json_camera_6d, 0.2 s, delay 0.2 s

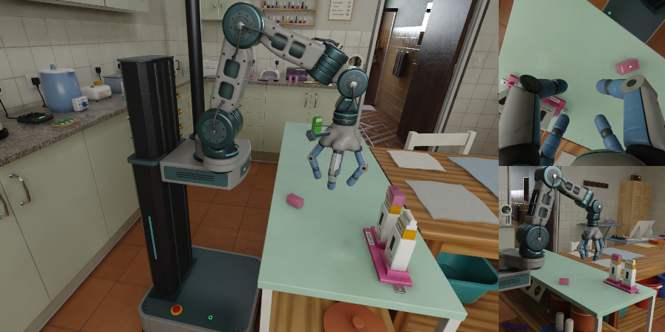R 240 31 778, -3 90 43, 40 -39 83, 69, tips 0 -44 158, 44 0 157, 0 44 157, -44 0 157. Base. Camera 534, 3 -90 -44
{"arm": {"position": [0.240, 0.031, 0.778], "rotation": [-0.914, -0.197, 0.355, 0.405, -0.388, 0.828], "gripper": 0.069, "thumb": [0.000, -0.044, 0.158], "index": [0.044, 0.000, 0.157], "middle": [0.000, 0.044, 0.157], "ring": [-0.044, 0.000, 0.157]}, "base": [0.000, 0.000, 0.000]}

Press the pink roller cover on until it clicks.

{"arm": {"position": [0.184, 0.035, 0.865], "rotation": [-0.982, -0.103, 0.159, 0.188, -0.424, 0.886], "gripper": 0.069, "thumb": [0.000, -0.044, 0.158], "index": [0.043, 0.000, 0.157], "middle": [0.000, 0.044, 0.157], "ring": [-0.043, 0.000, 0.157]}, "base": [0.000, 0.000, 0.000]}
